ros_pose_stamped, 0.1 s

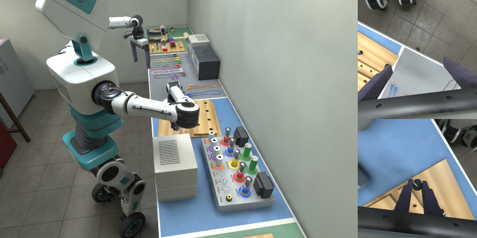R 353 -268 86, 1 1 -100, -15 99 0, 23. L 479 177 283, 0 0 -100, 0 100 0, 128. Base. Camera -259 -953 916, 52 56 -64, 72 -69 -1
right_pose: {position: {x: 0.3532, y: -0.2682, z: 0.0863}, orientation: {x: -0.077, y: 0.997, z: 0.002, w: 0.004}}
right_gripper: {position: 0.0228}
left_pose: {position: {x: 0.4795, y: 0.1771, z: 0.2825}, orientation: {x: 0.000, y: 1.000, z: 0.000, w: 0.000}}
left_gripper: {position: 0.1280}
base: {forward: 0.0000, left: 0.0000, turn_left: 0.000}

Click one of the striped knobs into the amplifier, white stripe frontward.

right_pose: {position: {x: 0.3539, y: -0.3059, z: 0.1083}, orientation: {x: -0.007, y: 1.000, z: 0.002, w: 0.004}}
right_gripper: {position: 0.0000}
left_pose: {position: {x: 0.4796, y: 0.1770, z: 0.2826}, orientation: {x: 0.000, y: 1.000, z: 0.000, w: 0.000}}
